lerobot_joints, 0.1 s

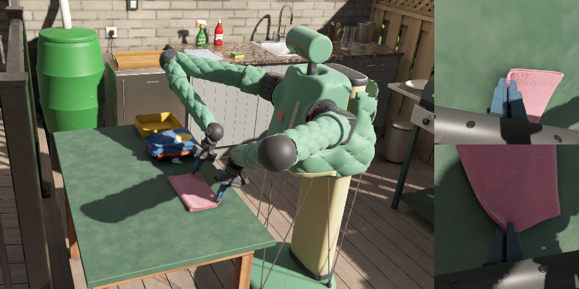R joints 101 44 -126 144 -135 74 20, 516 -146 829, 41 0 -91, 91 0 41, 3. L joints 104 34 -128 143 -132 73 29, 504 94 829, 41 0 -91, 91 0 41, 2. Torso joints 623. Base. Camera 1232 1521 1856, -40 -81 -44, -91 41 7
{"right_j1.pos": 100.8, "right_j2.pos": 44.3, "right_j3.pos": -126.2, "right_j4.pos": 143.9, "right_j5.pos": -134.6, "right_j6.pos": 73.8, "right_j7.pos": 19.7, "right_grip.pos": 2, "left_j1.pos": 103.8, "left_j2.pos": 33.8, "left_j3.pos": -128.2, "left_j4.pos": 143.2, "left_j5.pos": -132.3, "left_j6.pos": 73.0, "left_j7.pos": 29.2, "left_grip.pos": 2, "t1.pos": 623.2, "forward.pos": 0.0, "left.pos": 0.0, "turn_left.pos": 0.0}

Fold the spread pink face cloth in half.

{"right_j1.pos": 101.1, "right_j2.pos": 44.4, "right_j3.pos": -126.1, "right_j4.pos": 143.9, "right_j5.pos": -133.9, "right_j6.pos": 73.6, "right_j7.pos": 19.3, "right_grip.pos": 0, "left_j1.pos": 104.0, "left_j2.pos": 33.9, "left_j3.pos": -128.1, "left_j4.pos": 143.1, "left_j5.pos": -131.7, "left_j6.pos": 72.7, "left_j7.pos": 28.8, "left_grip.pos": 0, "t1.pos": 623.4, "forward.pos": 0.0, "left.pos": 0.0, "turn_left.pos": 0.0}
